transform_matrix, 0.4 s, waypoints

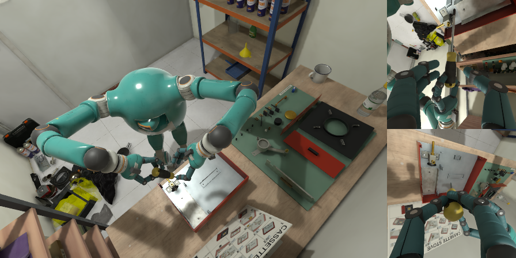R 505 41 267, -2 55 -84, -69 60 41, 9, tips 0 -15 144, 12 0 142, -12 23 146. L 513 124 273, 0 -71 -71, 100 0 -1, 46, tips 0 32 145, 12 -31 147, -12 -31 146. Base. Camera 820 223 972, -56 -1 -83, 17 98 -13
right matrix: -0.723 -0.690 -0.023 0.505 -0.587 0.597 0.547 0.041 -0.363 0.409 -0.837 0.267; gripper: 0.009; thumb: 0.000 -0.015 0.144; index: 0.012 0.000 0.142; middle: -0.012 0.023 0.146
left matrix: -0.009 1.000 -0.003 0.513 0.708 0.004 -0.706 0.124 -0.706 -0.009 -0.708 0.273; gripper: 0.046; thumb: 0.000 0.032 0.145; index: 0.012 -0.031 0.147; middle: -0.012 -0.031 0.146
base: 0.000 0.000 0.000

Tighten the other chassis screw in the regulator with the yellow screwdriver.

right matrix: -0.674 -0.735 -0.072 0.507 -0.595 0.484 0.642 0.043 -0.437 0.475 -0.764 0.266; gripper: 0.000; thumb: 0.000 0.008 0.132; index: 0.012 0.001 0.143; middle: -0.012 -0.015 0.127
left gripper: 0.045; middle: -0.012 -0.030 0.146
